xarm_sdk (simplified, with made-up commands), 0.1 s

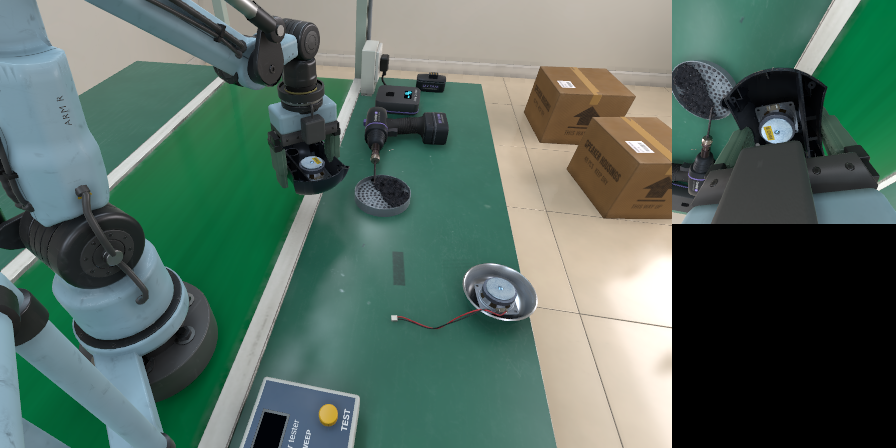R 317 130 87, 0 -1 -100, -100 9 0, 85. Camera 67 -346 458, 40 61 -68, 83 -55 -1
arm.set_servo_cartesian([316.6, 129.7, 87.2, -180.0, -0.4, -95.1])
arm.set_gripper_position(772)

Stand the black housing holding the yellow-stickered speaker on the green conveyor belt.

arm.set_servo_cartesian([301.4, 186.3, 87.2, -180.1, 0.3, -86.1])
arm.set_gripper_position(709)
